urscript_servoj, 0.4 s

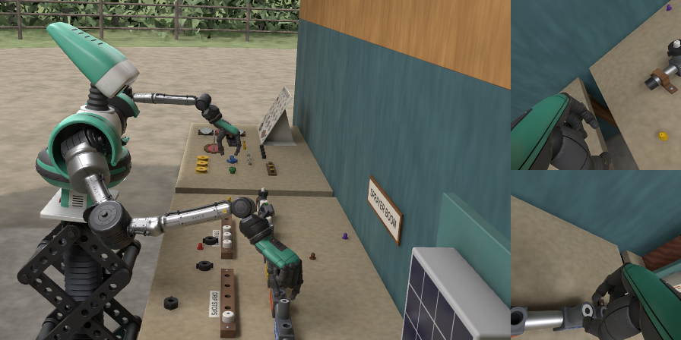R joints 39 56 -11 75 34 -70 23, 570 -580 963, 2 -11 -99, 86 -50 7, 13, tips 15 28 125, 15 68 126, 7 45 65, -10 42 58, -22 41 52. L joints 74 100 -67 114 84 -54 17, 448 447 1029, 1 0 -100, -100 1 -1, 23, tips 15 -20 124, 15 -73 125, 7 -43 74, -10 -40 66, -21 -39 60. Torso joints 279. Base. Camera 408 -1854 1632, 6 96 -28, 100 -5 4
servoj([0.6787, 0.9745, -0.1908, 1.3098, 0.6005, -1.2240, 0.3987]) # right
rq_move(221) # right
set_thumb([0.015, 0.028, 0.125]) # right
set_index([0.015, 0.068, 0.126]) # right
set_middle([0.007, 0.045, 0.065]) # right
set_ring([-0.010, 0.042, 0.058]) # right
set_little([-0.022, 0.041, 0.052]) # right
servoj([1.2879, 1.7487, -1.1674, 1.9814, 1.4615, -0.9476, 0.2982]) # left
rq_move(195) # left
set_thumb([0.015, -0.020, 0.124]) # left
set_index([0.015, -0.073, 0.125]) # left
set_middle([0.007, -0.043, 0.074]) # left
set_ring([-0.010, -0.040, 0.066]) # left
set_little([-0.021, -0.039, 0.060]) # left
set_torso([0.279])
set_base([0.000, 0.000, 0.0000])

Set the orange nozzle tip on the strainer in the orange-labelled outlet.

servoj([0.5300, 1.0352, -0.1194, 1.5244, 0.6854, -1.2690, 0.4190]) # right
set_thumb([0.015, 0.027, 0.125]) # right
set_index([0.015, 0.067, 0.126]) # right
set_middle([0.006, 0.044, 0.073]) # right
set_ring([-0.010, 0.040, 0.065]) # right
set_little([-0.021, 0.039, 0.059]) # right
rq_move(194) # left
set_ring([-0.010, -0.039, 0.065]) # left
set_little([-0.022, -0.039, 0.059]) # left
set_base([0.000, 0.000, -0.0001])
